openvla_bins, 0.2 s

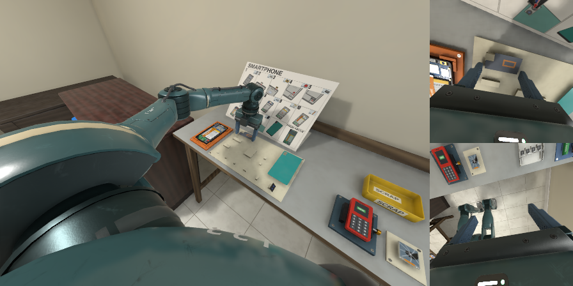R 454 207 73, 0 73 68, 74 46 -49, 110. L 146 -40 689, 0 73 68, 77 43 -47, 78. Base. Camera 460, 0 -73 -68

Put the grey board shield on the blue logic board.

128 128 128 128 128 128 255 128 129 129 128 128 128 181 128 128 128
